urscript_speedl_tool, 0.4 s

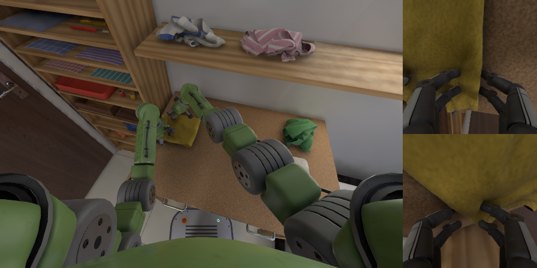R -162 691 585, -45 87 21, -63 -14 -76, 36, tips 19 -26 146, 18 26 146, -18 24 146, -18 -24 146. L -207 699 424, 4 99 14, -27 15 -95, 34, tips 18 25 146, 18 -25 146, -18 -25 145, -18 24 145. Base. Head 0 57. Camera 1519, 0 84 54, 100 0 0

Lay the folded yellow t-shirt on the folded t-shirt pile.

speedl(in_tool([0.002, 0.009, 0.001, -0.06, 0.00, 0.03]), a=5) # right
rq_move(255) # right
set_thumb([0.000, 0.071, -0.022]) # right
set_index([0.000, -0.089, -0.037]) # right
set_middle([0.000, -0.087, -0.036]) # right
set_ring([0.000, 0.089, -0.036]) # right
speedl(in_tool([0.000, -0.008, 0.000, 0.05, -0.01, 0.00]), a=5) # left
rq_move(255) # left
set_thumb([0.000, -0.067, -0.023]) # left
set_index([0.000, 0.084, -0.033]) # left
set_middle([0.000, 0.084, -0.033]) # left
set_ring([0.000, -0.083, -0.032]) # left
set_base([0.000, 0.000, 0.000])
set_head([0.00, 0.00])
